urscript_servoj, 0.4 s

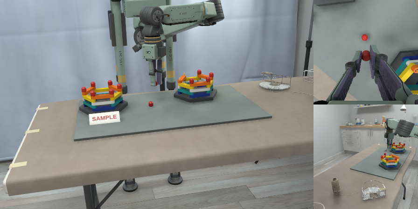R joints -55 108 80 115 70 90 64, 652 -46 117, 1 0 -100, -81 59 -1, 16. Torso joints 550. Base. Camera 1828 -242 470, -92 16 -36, 18 98 -4
servoj([-0.9520, 1.8866, 1.4023, 2.0050, 1.2206, 1.5789, 1.1183])
rq_move(220)
set_torso([0.550])
set_base([0.000, 0.000, 0.0000])

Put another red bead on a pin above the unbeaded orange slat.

servoj([-1.2366, 1.8692, 1.3002, 2.1537, 1.1728, 1.6226, 1.2326])
rq_move(255)
set_torso([0.551])
set_base([0.000, 0.000, -0.0001])
